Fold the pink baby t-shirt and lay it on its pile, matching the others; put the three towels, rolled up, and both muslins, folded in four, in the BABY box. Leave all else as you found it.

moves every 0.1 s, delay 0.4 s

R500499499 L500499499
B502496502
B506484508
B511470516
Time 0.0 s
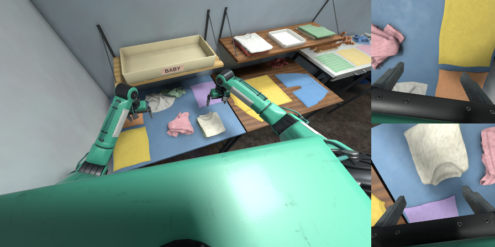C560 R553667387500600501402500482110e609615312 L435657349500600499402500482110e403637270

B516458523
B519451526
B520449527
B518453525
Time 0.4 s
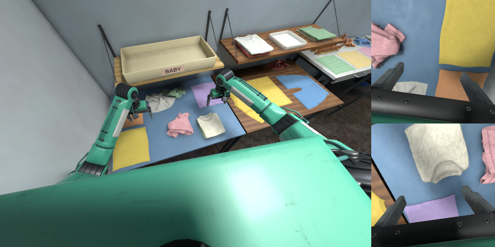C560 R554666387500600501402501482110e610615311 L436657350501600500402501482110e404637271

B514463520
B509476514
B504491506
hold
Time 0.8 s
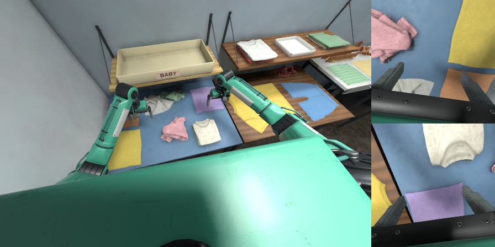C560 R552667387500600500402500482110e606615309 L435657349500600499402500482110e400637269

hold
R500499499
hold
hold
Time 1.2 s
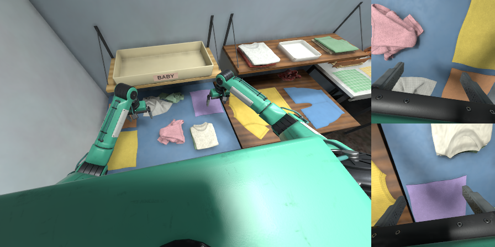C560 R552667386500600501402500482110e608615311 L434657349500600499402500482110e401637268

hold
hold
R497499497500499500460 L499501498500501500460
R487505494501494501460 L504508495502504499460e492499495
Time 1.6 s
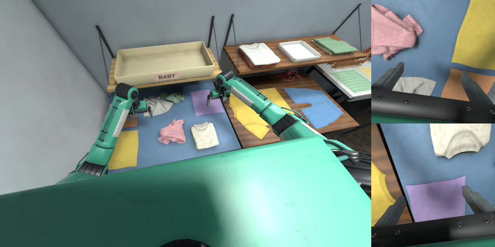C560 R553667387500600501402500482110e609615312 L435657349500600499402500482110e402637270

R477511490501489503460 L508515491503508498460e484498490
R472512487501487503468 L508518489504510498461e486500487
R471512488501487503500 L508518490504510498500
R472512488502487503500 L509518490504510498500
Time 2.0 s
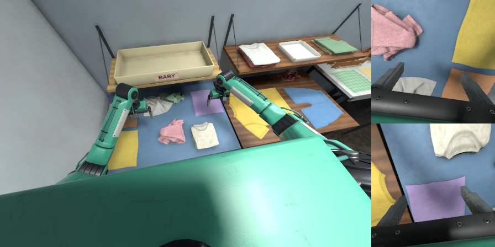C560 R552667386500600501402500480093e609615312 L436658349500600500401500484100e403637270

R474511490502487503500 L509518490504510498500
R475511490502486503500 L508517491504510498500
R476511492502486503500 L508516491504510499500
R476510492502486502500 L508515491504510499500
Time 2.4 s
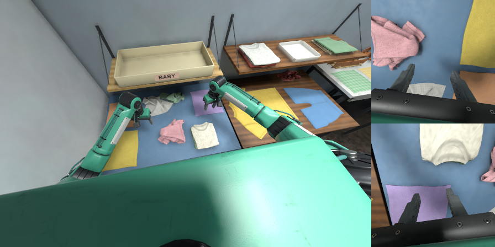C560 R540673382495600502408496462051e606618311 L440666345503600505400504498070e397637264

R478509494502486502500 L506515492504509499500
R478508495502486503500 L506514492504509499500
R479509495502486503500 L507514492504509499500
R480508496503486502500 L506513493504509499500
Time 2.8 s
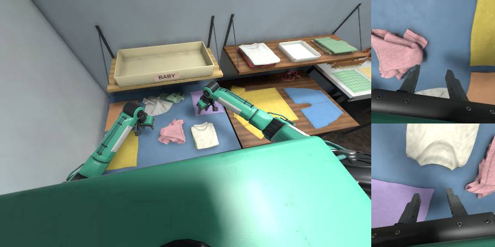C560 R529679378490599503418494443051e601621311 L444674341507599510401505514050e395639257

R480508496503485502500 L506513492504509499500
R480507497503485502500 L506512493504509499500
R481507497503486502500 L506511494504509500500
R482506498503486502500 L505512493504508500500
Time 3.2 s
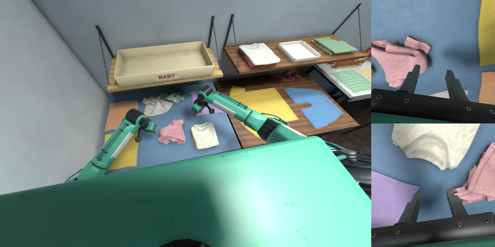C560 R520683377486599504432493427051e597623312 L447680338510598515404506528050e394640252

R483506499503485502500 L505512493504508500500
R483505500503485502500 L505510494504508500500
R483505501503485502500 L505510494504508500500
R484505501504484502500 L504510494503508500500
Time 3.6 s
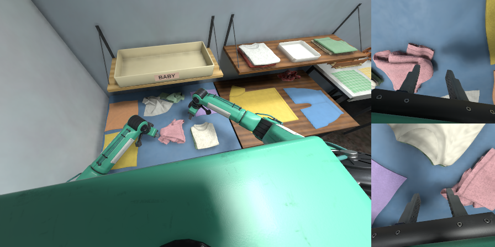C560 R511687376483598505451496413051e592624313 L449686336513597519409504541050e392640248

R486504501504486501500 L504508495503508500500
R492502501502492501500 L502504497
L501501498501501500500
hold
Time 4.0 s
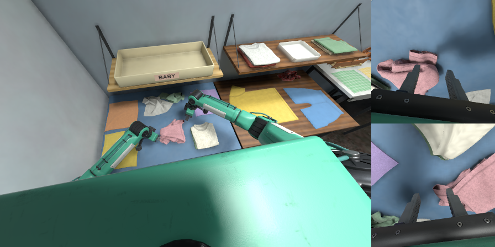C560 R503689376479598505473499404051e587624315 L451691333516596523415502552050e390640244

R501499499500500500500
L500499499
R500499499
R500498498
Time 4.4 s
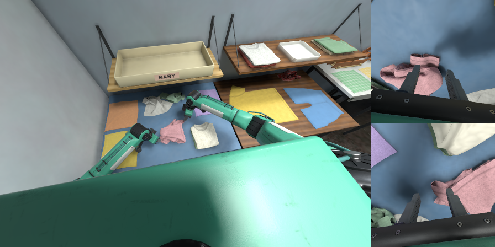C560 R500691377478597505483501401051e585624316 L452693332517596524418500557050e389640243

hold
hold
hold
R500499499 L499499499
R498499499 L498499499 B500498500
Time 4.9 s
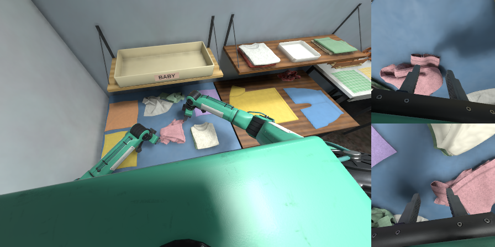C560 R500690377478597505483501401051e585624316 L452693332517596524418500557050e389640243

R496499498 L497499498 B500496500
R495499498 L496499498 B500494500
R494499498 L494499498 B500493500
R493499498 L492499498 B500492500
R491499497 L491499497 B500490500
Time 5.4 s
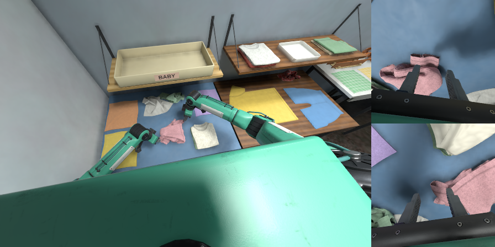C560 R500690377478597505483501401051e585624316 L452693332517596524418500557050e389639243

R489499497 L489499496 B500488500
R488499497 L488499496 B500487500
R488499497 L488499497 B500486500
R487499496 L487499497 B500485501
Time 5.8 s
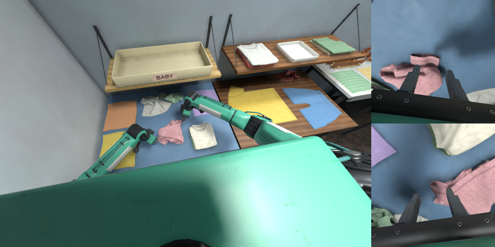C560 R497690376478597505483501401051e582624317 L448693332517596524418500557050e387639242

R486499496 L486499497 B500485501
R486499496 L485499496 B500484500
R486499496 L485499496 B500484500
R485499496 L486499497 B500484500
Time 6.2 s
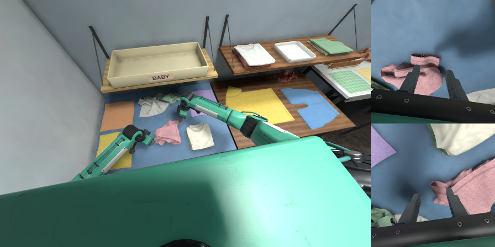C560 R491690375478597505483501401051e578625317 L443693330517596524418500557050e383637239

R485499497 L485499497 B500484500
R486498497 L486500496 B500485500
R487498497 L486500496 B500485500
R487499496 L487499496 B500485500
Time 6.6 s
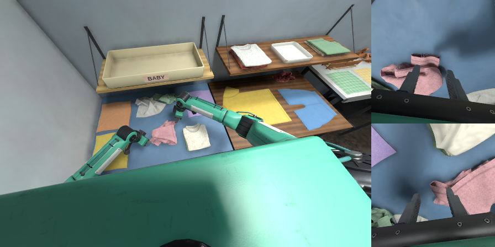C560 R484690373478597505483501401051e573625318 L436693329517596524418500557050e378634237

R488499496 L488499497 B500487501
R490499497e490497504 L489499498 B500488501
R490499497 L490499498 B500489500
R492499498 L492499497 B500491500
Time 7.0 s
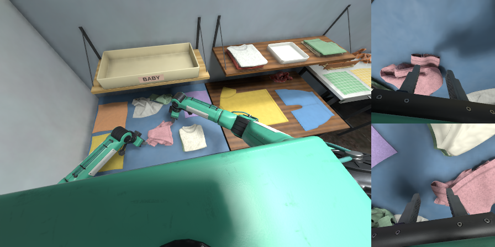C560 R478690373478597505483501401051e568626318 L430693328517596524418500557050e375631234

R494499498 L494499498 B500493500
R495499498 L495499498 B500494500
R496499498 L497499498 B500496500
L499499499 B500498500
